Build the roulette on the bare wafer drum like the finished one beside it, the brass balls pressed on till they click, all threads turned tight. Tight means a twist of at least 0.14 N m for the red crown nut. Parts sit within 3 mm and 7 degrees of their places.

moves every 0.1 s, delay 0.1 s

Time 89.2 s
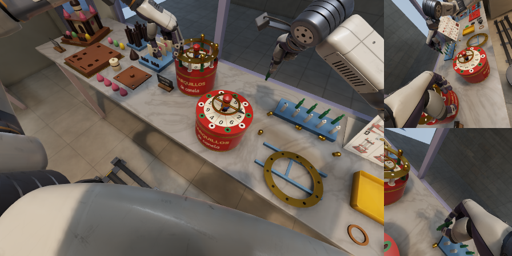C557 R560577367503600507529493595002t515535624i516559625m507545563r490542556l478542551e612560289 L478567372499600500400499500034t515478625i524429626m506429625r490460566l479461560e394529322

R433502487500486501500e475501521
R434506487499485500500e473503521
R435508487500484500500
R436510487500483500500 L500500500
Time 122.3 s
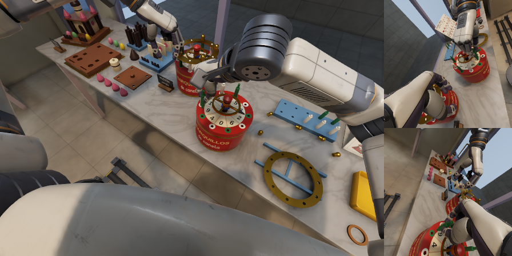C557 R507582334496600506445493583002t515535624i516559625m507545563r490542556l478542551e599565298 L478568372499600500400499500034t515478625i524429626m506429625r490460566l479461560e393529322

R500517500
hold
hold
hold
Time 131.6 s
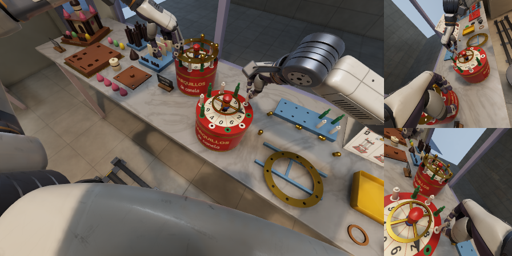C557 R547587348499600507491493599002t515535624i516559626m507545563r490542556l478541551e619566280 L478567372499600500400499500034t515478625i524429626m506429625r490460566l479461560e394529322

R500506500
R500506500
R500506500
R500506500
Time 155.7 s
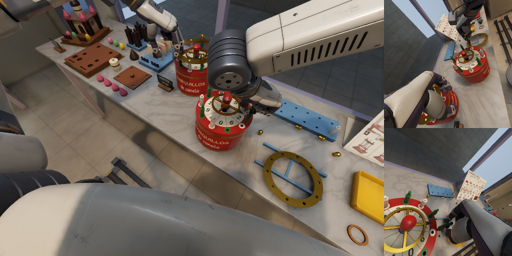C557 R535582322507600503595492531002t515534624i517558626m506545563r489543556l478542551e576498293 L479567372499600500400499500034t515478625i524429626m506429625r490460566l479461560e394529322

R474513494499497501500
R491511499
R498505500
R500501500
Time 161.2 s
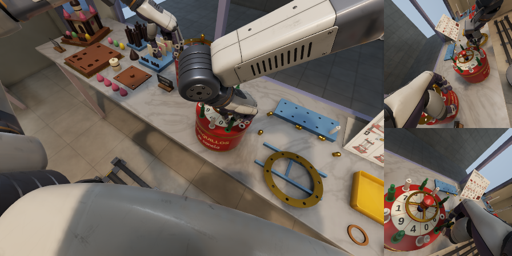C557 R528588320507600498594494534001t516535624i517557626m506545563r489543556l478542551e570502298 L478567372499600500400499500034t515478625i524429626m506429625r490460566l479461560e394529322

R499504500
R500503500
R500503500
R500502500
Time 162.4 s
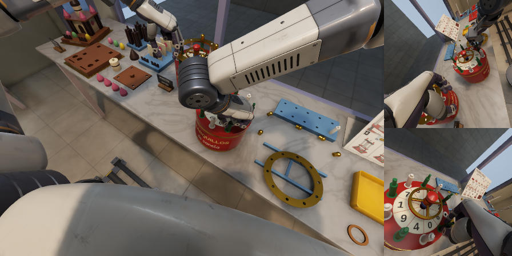C557 R527592321507600498594494534001t516535624i517557626m506545563r489543556l478542551e569504300 L478567372499600500400499500034t515478625i524429626m506429625r490460566l479461560e394529322

R501500500
hold
hold
hold
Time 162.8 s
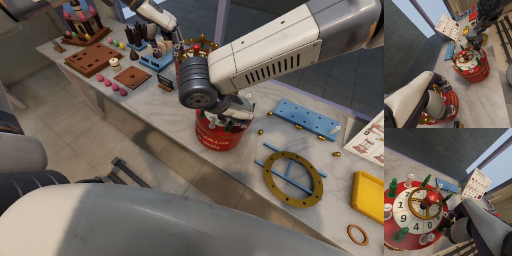C557 R528592321507600498594494534001t516535624i517557626m506545563r489543556l478542551e569504299 L478567372499600500400499500034t515478625i524429626m506429625r490460566l479461560e394529322

hold
R500500500
Rt501506498i501493498
R500499500t500501500i500499500
R500498500t500498500i500502500
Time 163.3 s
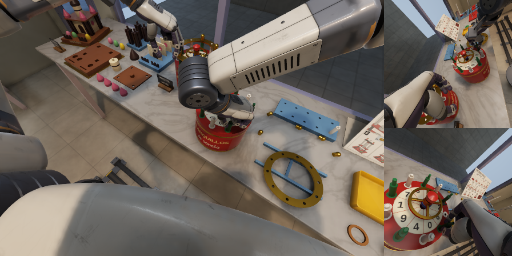C557 R528592321507600498594494534002t516534624i517558626m506545563r489543556l478542551e569504299 L478567372499600500400499500034t515478625i524429626m506429625r490460566l479461560e394529322

R500498500t500496500i500504500
R501492500t500496500i499504500
R501480500i499505500m500500501
R513477501500502500500t499499500m500500502r500500503l500499501
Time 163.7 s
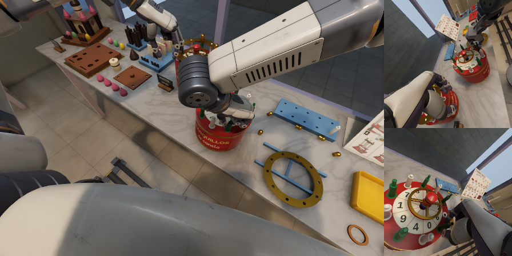C557 R528590320507600498594494534008t516530624i516562626m506545563r489543556l478542551e570502298 L478567372499600500400499500034t515478625i524429626m506429625r490460566l479461560e394529322

R536488505500507500500m500499507r500498506l501498505
R558502508500511500500i499500499m500499505r501496505l501497505
R570510510501514500500m500500503r500498505l501498506
R572514510501514500500m500500502r500499503e548508481
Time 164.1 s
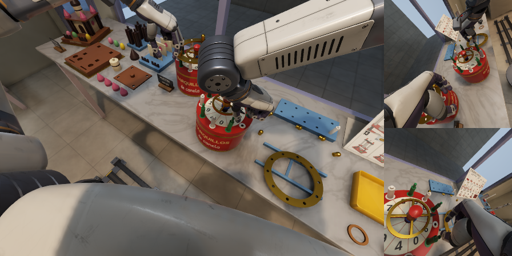C557 R544586323507600497597494524010t515529624i515564626m506544568r490541562l478539555e587502292 L479567372500600500400500500034t515478625i524429626m506429625r490460566l479461560e394529322

R569514509501514499500m500500502r500500502e543509480
R567513508501514499500m500500502r500500502l500500502e540511479
R569514508501514499500m500500502r500500502e539513478
R570515509501514499500m500500502e535514479
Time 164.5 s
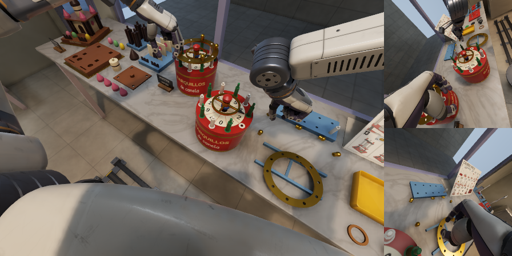C557 R573591326506600497600494503009t515530624i515564625m506544570r490540565l478539559e605507283 L479567372500600500400500500034t515478625i524429626m506429625r490460566l479461560e394529322

R570515510501513499500m500500502e533519480
R570514510501513499500m500500502e534527480
R569513510501514499500m500500502e532530481
R569514510501514499500m500500502e527531483
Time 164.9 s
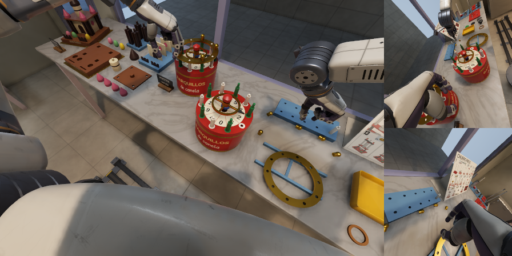C557 R601598330506600496599494484009t515530624i515564625m507543572r490540566l478539559e618517275 L478567372499600500400499500034t515478625i524429626m506429625r490460566l479461560e394529322

R569514510502514499500e521528486
R568515509502513499500e517529490
R565515509501513499500
R552519507501510499500
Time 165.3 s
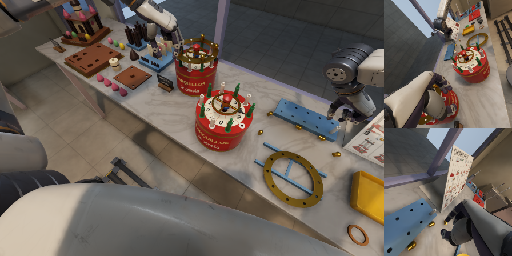C557 R630604334506600497593494465009t515530624i515564625m507543574r490540566l478539559e625528270 L478567372499600500400499500034t515478625i524429626m506429625r490460566l479461560e394529322

R530522506501506499500e503522504
R511520503e502519504
R502511501e501511502
hold
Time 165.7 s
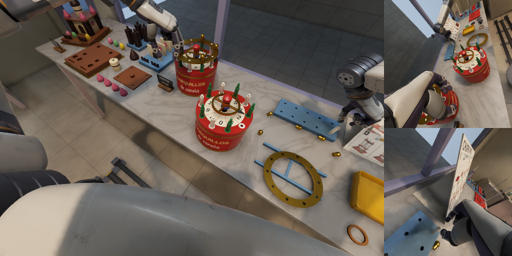C557 R641612335506600496590493458009t515530624i515564625m507543574r490540566l478539559e626535271 L478568372499600500400499500034t515478625i524429626m506429625r490460566l479461560e393529322

hold
hold
hold
hold
hold
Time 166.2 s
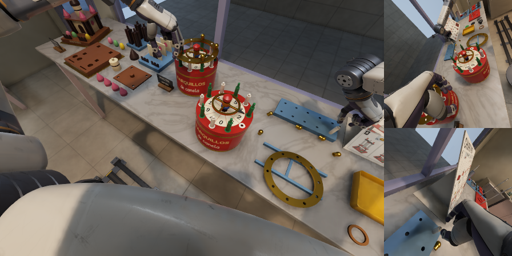C557 R641612335506600497590493458009t515530624i515564625m507543574r490540566l478539559e626535271 L478567372499600500400499500034t515478625i524429626m506429625r490460566l479461560e394529322

R499500500
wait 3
R500510500
R501521500
R501526500
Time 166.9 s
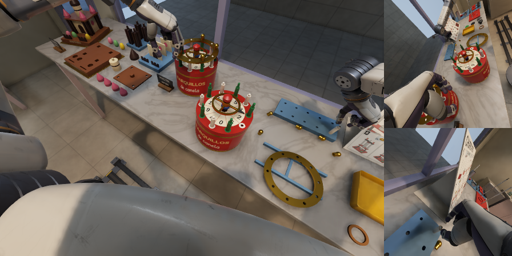C557 R641616335506600497590493458009t515530624i515564625m507543574r490540566l478539559e626537272 L479567372499600500400499500034t515478625i524429626m506429625r490460566l479461560e394529322

R500522501t500505500i501496500
R500513501
Ri500496500
Rt500504500i500496500
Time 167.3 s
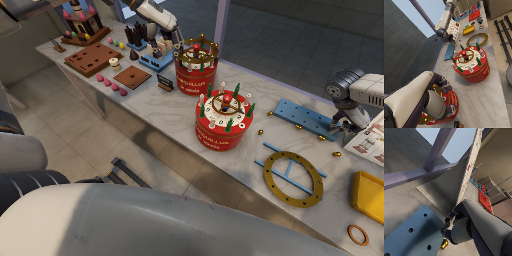C557 R641622335506600497590493458003t515534624i516561625m507543574r490540566l478539559e626540273 L478567372499600500400499500034t515478625i524429626m506429625r490460566l479461560e394529322

Rt500501500i500499500
Rt501505498i501496498m500500499r500500499
Rt501509497i502492497m500500497r500500497l501501498
Rt501511496i502490496l501501497
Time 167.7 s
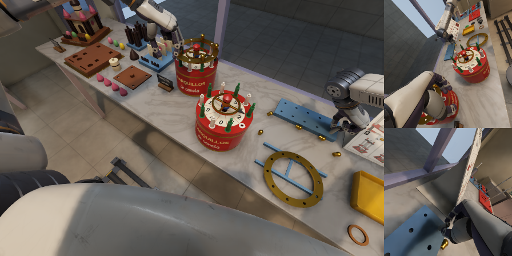C557 R641622335506600497590493458002t515535624i516560625m507544573r490540565l478539559e626540273 L478567372499600500400499500034t515478625i524429626m506429625r490460566l479461560e394529322

Rm500500497r500500497
Rm500500497r500500497l501500498
R500498500i501491497m500500497l501500498
R499487500m500500497r500500497l500500498
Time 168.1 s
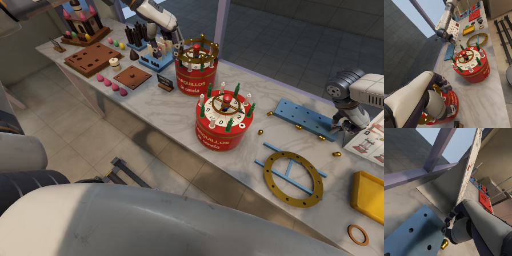C557 R641622335506600497590493458001t515535624i517559625m507544570r490540562l479540556e626540273 L478567372499600500400499500034t515478625i524429626m506429625r490460566l479461560e394529322

R496474499
R484461498500495500500m500500497r500501497l500500498
R470454496500490500500
R459451495500486500500m500500497r500501498l500501498
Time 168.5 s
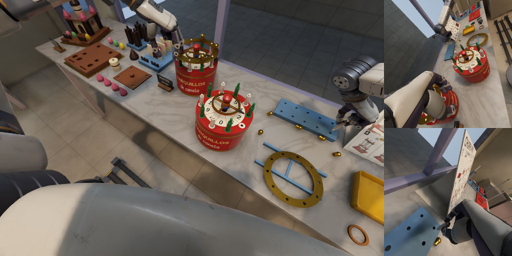C557 R635607335507600497593493464001t515535624i516559625m507544566r490541558l479540553e627533269 L478567372499600500400499500034t515478625i524429626m506429625r490460566l479461560e393529322

R453451495500485500500
R448455495500484500500m500501498r500501498l500501498e496475495
R444460494499483500500e492475501
R439469493499483500500e489479507
